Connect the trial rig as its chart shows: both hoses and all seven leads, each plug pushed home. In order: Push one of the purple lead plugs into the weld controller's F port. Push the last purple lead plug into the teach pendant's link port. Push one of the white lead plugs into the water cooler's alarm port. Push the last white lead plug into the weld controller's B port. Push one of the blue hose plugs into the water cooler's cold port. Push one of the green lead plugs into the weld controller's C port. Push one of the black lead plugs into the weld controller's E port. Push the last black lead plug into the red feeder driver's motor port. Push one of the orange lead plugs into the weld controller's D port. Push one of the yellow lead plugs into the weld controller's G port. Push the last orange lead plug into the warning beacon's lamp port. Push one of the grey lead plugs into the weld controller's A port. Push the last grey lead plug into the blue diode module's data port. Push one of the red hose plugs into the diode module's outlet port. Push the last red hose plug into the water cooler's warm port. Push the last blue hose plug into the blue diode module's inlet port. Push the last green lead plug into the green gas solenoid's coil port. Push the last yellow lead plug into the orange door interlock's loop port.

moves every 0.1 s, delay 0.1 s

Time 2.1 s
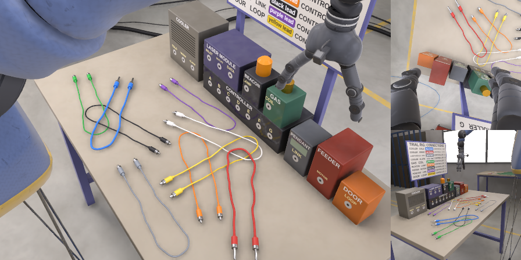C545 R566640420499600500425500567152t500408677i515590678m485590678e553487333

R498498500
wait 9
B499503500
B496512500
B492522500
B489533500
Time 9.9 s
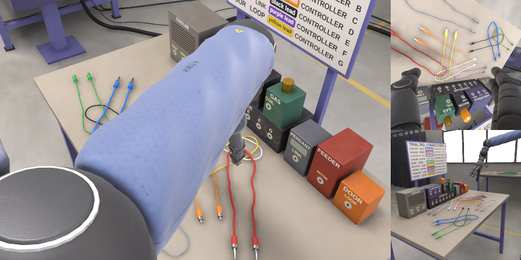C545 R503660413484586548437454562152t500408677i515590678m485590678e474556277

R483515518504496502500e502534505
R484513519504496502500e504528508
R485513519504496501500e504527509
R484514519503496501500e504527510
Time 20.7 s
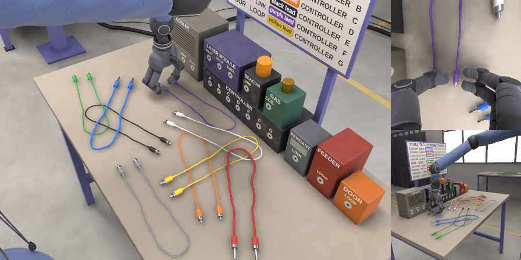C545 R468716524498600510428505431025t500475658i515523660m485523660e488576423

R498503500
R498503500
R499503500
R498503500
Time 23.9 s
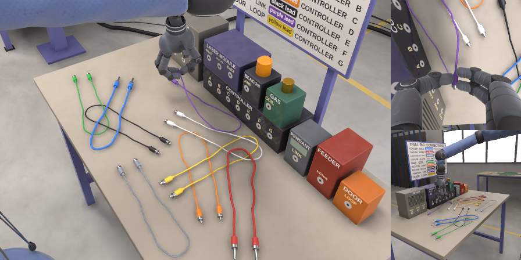C545 R486690504502599510402504479004t500484659i515509660m485513661e500563393

R537497452500532501500e508504453
R537499452500532501500e506504453
R536499452500531501500e504504456
R537502451500531501500e502505459
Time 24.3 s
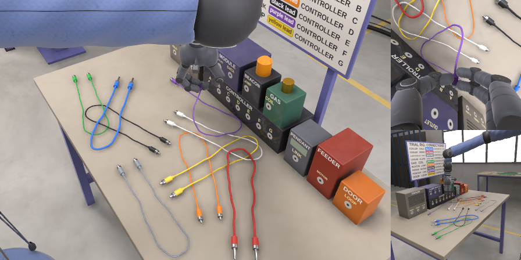C545 R501689486504599509403502523004t500484659i515509660m485513661e503563377

R537508453500530501500
R536517458500527501500
R533525465500524500500
R528529475500519500500
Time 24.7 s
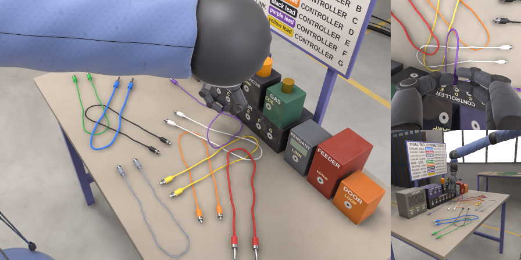C545 R520695463506600506426500567004t500484659i515509660m485513661e503568357

R522528485500514500500
R518522494500510499500e499510507
R514515500500506499500
R509508503
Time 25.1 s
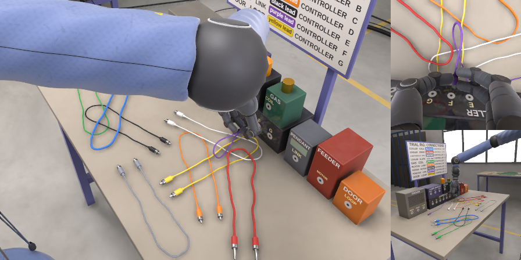C545 R530706457506600505440500580004t500484659i515509660m485513661e502572357

R503504503
hold
R499499500
hold
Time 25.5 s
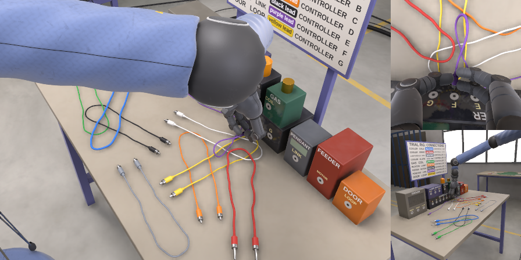C545 R533709458507600505442500581004t500484659i515509660m485513661e502574360

hold
hold
hold
hold
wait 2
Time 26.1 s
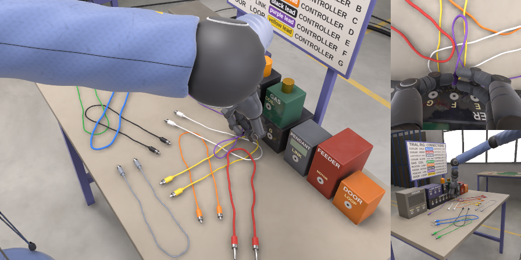C545 R533709458507600505442500581004t500484659i515509660m485513661e502574360

R500498501
R502498503
R503498504
R503498504500501499500
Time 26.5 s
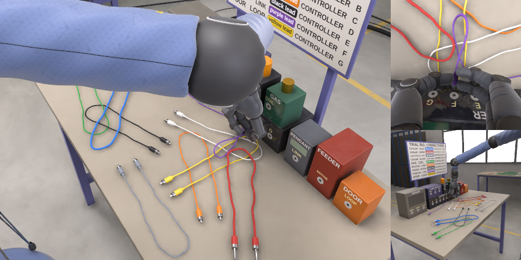C545 R534709459507600505442500581004t500484659i515509660m485513661e502574361

R503498504
R502498504
R502498503
R502498502
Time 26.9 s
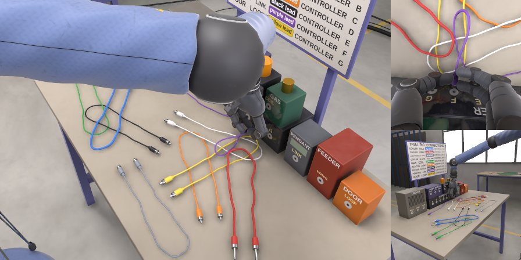C545 R535709461508600505442500582004t500484659i515509660m485513661e502574363

R503498502
R503498502
R502498502
R502498502
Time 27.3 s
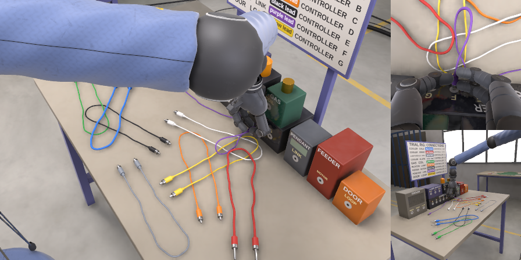C545 R537709462508600505443500582004t500484659i515509660m485513661e502575364

R503498503
R504498503
R505498504
R505498504
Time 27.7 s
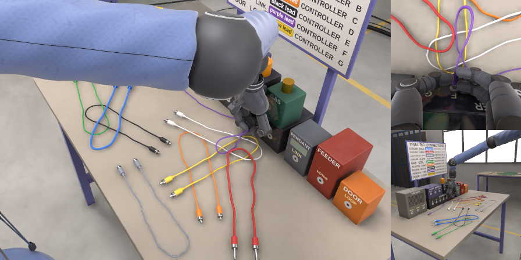C545 R538709463508600505442501582004t500484659i515509660m485513661e502575365

R505498505
R504498504
R504498504
hold
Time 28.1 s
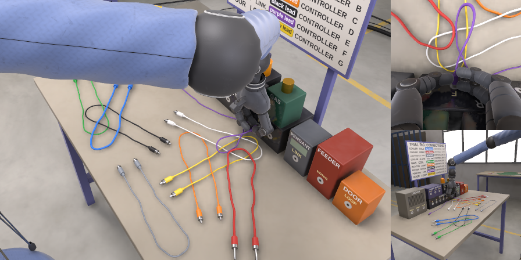C545 R539709463508600505442501582004t500484659i515510661m485513661e502575367

hold
hold
R500497501t500511494i500492495m500490495
R499497500t500504498i500497498m500496498
R498496500t500499500i500501500m500501500
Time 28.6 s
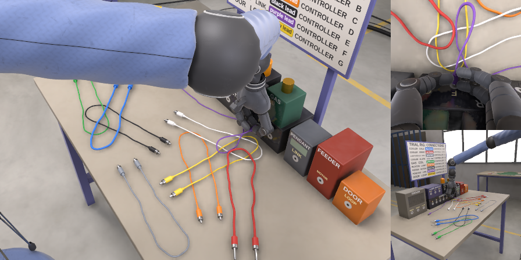C545 R539709463508600505442501582005t500484659i515510661m485513661e502575366

R498494500t500498500i500502500m500502500
R497492500t500496500i500504500m500504500
R495490499t500495500i500505500m500505500
R489486494500498500500t500493500i500511500m500510500
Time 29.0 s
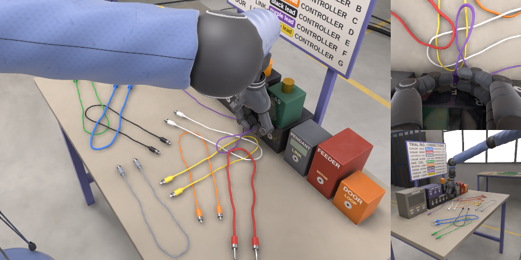C545 R539707463508600505442501582010t500481659i515512661m485515661e502574365

R482483489500495499500m500507499
R472484484499492499500t500497500e501489481
R463487484499488500500
R456491500499483499500
